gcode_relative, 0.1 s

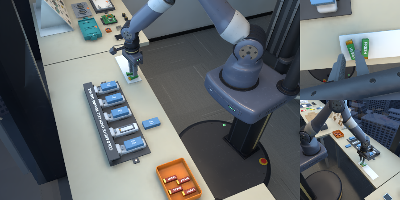R 361 -361 50, -1 1 -100, -2 -100 -1, 22. Base. Camera 863 532 933, -38 -57 -73, -83 55 0

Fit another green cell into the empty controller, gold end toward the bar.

G91 G1 X-0.1 Y-0.7 Z-1.6
